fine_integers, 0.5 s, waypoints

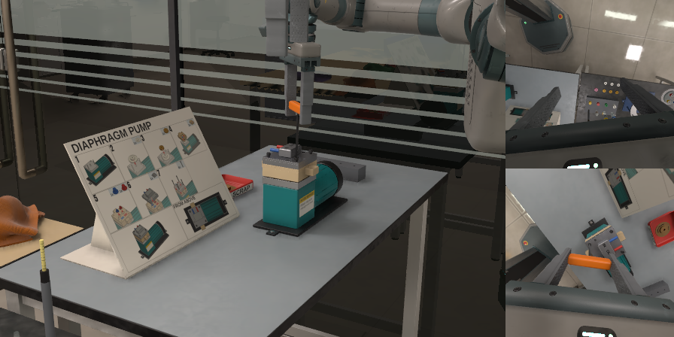R 486 -194 284, 1 0 -100, 54 -84 0, 79. L 377 461 533, 0 0 -100, 0 100 0, 128. Base. Camera 198 1347 640, 24 -93 -30, -97 -25 0
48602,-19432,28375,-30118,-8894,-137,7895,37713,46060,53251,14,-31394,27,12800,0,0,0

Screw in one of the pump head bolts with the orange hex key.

48656,-19406,28296,-29666,10262,-52,6922,37724,46057,53247,15,-31396,3,12800,-12,11,-3
